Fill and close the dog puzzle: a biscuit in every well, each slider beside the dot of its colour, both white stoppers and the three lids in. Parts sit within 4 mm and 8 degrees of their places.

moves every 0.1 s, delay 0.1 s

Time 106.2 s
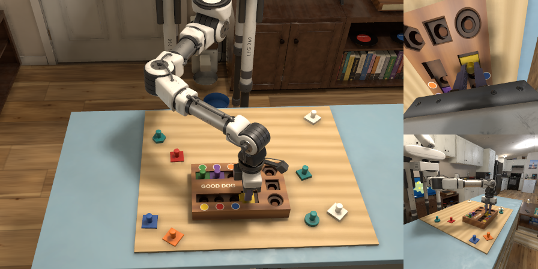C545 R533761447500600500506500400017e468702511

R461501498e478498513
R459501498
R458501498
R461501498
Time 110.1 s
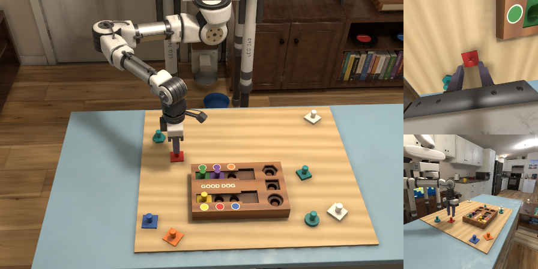C545 R480761495501600501509501400034e422702565

R500516500
R500514500
R500509500
R500505500
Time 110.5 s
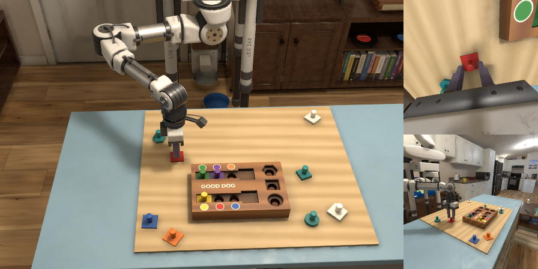C545 R481767495501600501509501400034e422705565

hold
hold
R500500500500500500485
hold
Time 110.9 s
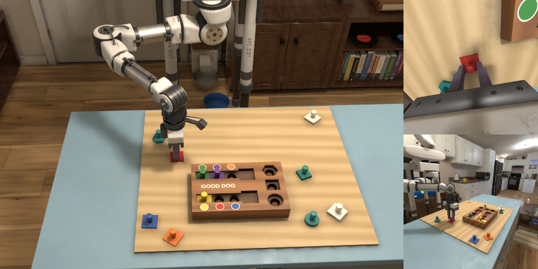C545 R481768495501600501509501400029e422706565

hold
hold
R500500500500500500495
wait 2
R501487500500500500490
R503473498e501485498
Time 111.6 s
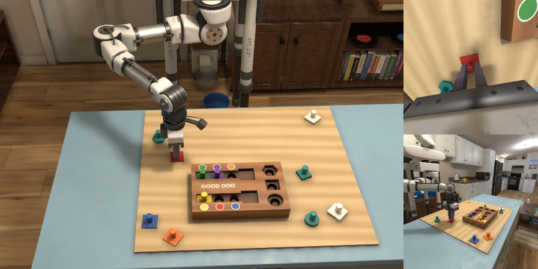C545 R481768495501600501509501400017e422706565

R510465492e505480488
R518465484e509480478
R528470475500501500500e515483466
R535477468e521487457
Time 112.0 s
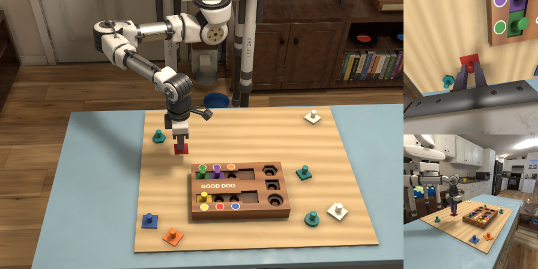C545 R486754491500600501509500400017e424699560

R540484465e526490453
R541491464500501500500e529494454
R541496463e532496456
R542498462499501500500e535497458
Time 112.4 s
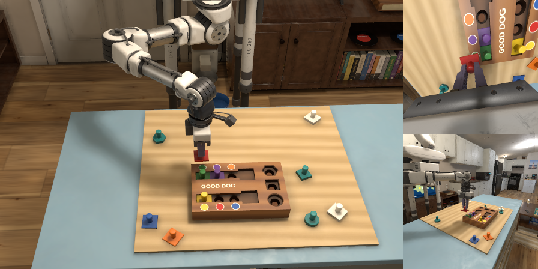C545 R502748476500600501508501400017e435694541

R542500463499501500500e537500460
R541502463e539501463
R541504463499501500500e541502466
R541506464e542505469
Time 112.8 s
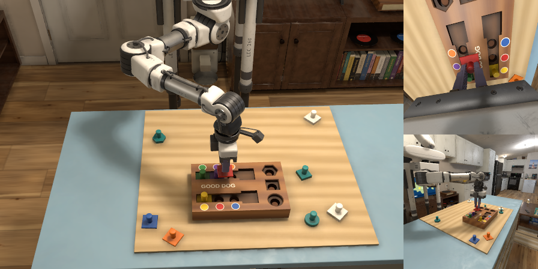C545 R520748461500600501506501400017e451694523

R536510468499501500500e539506474
R529513473e533508480
R518514482499501499500e522507487
R509513490
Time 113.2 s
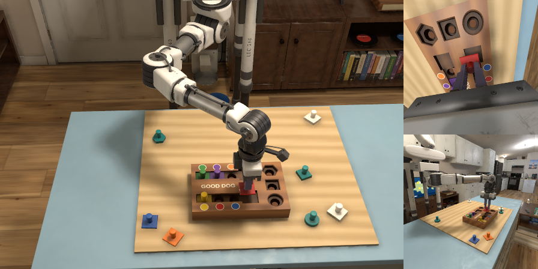C545 R534752448500600501505501400017e468696512

R503508496
R501503499500500500500
hold
hold
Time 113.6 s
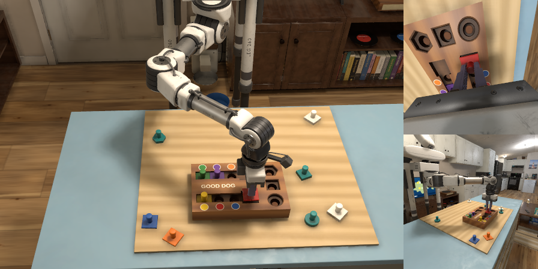C545 R536755447501600500505500400017e471698510

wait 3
R500501501
R499503501
R499505500
R500506500
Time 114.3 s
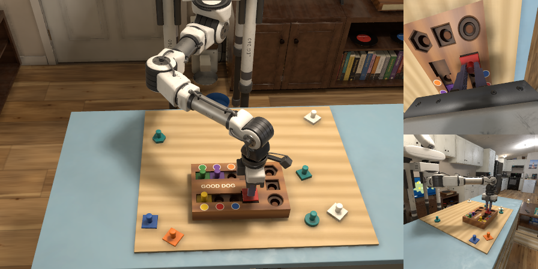C545 R536756447500600500505500400017e470698510

R500506500
R500506500
R500506500
R501506500
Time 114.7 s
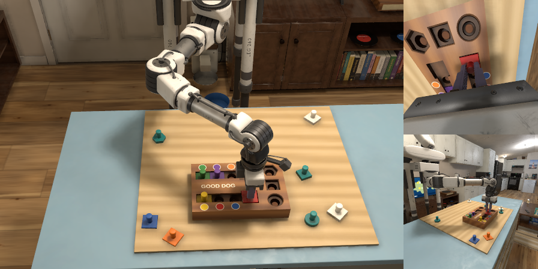C545 R536759447500600500505500400017e470700510

R500506500
R500506500
R500505500
R500500500
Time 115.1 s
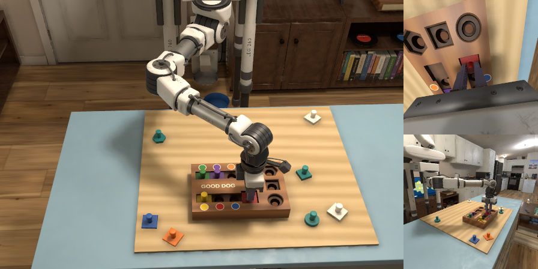C545 R536761447500600500505500400017e470701510

hold
hold
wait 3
R492500500
R484500499
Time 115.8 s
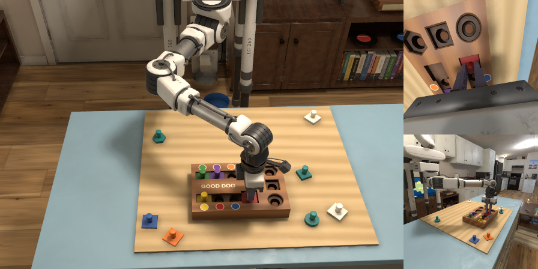C545 R536761447500600500505500400017e470701510

R475500499
R470500499
R467500498e481498511
R467500498e483498510
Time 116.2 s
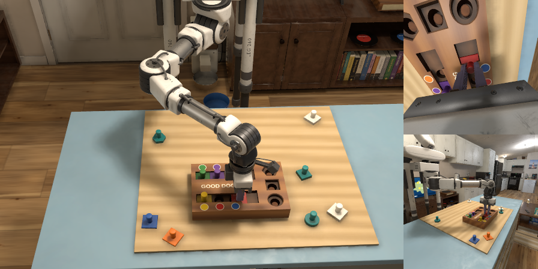C545 R526761447501600500505500400017e464702513

R472500499e486497509
R479501500e490500506
R488500500
R494500499500500500510
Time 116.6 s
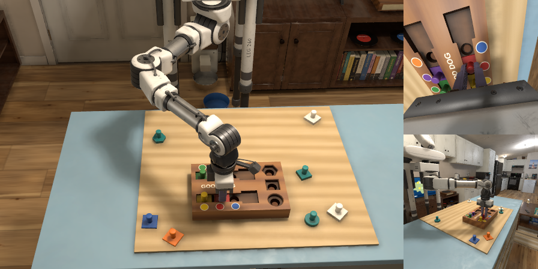C545 R515761446501600500505500400017e458701517

R499500499500500500507
hold
hold
hold
